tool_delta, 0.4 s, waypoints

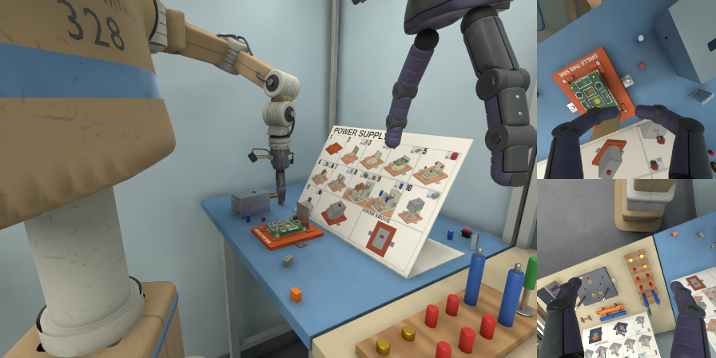R 142 41 243, 0 100 0, -6 0 100, 126, tips 0 -74 146, 0 74 147. L 28 272 759, 0 100 0, -4 0 100, 21, tips 0 19 130, 0 -18 130. Base. Camera 350, -1 27 96, 100 3 0

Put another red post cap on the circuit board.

R501500500 L551531531500500557501t500500500i500500500 B500500500
